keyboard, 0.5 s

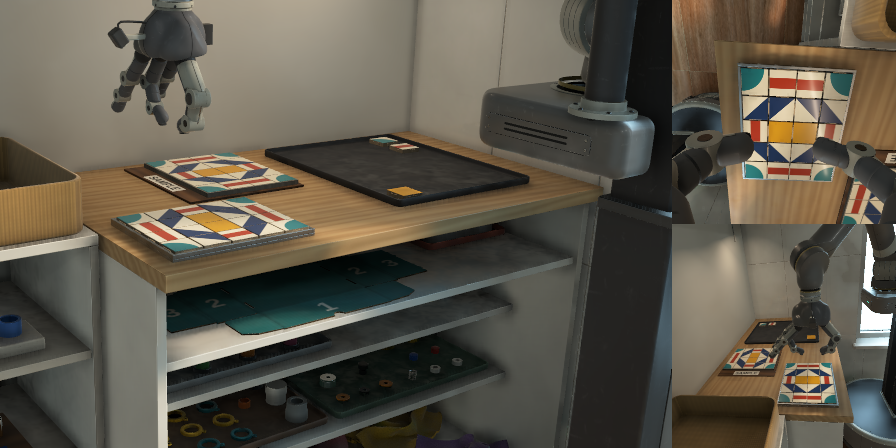R -234 311 1449, -1 100 1, -61 -1 79, 49, tips 0 -38 158, 30 124 157, 0 35 161, -30 124 157. Base. Camera 498, 1 30 95, 100 -4 0

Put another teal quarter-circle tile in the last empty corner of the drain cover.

> a1 r3 w3 x1
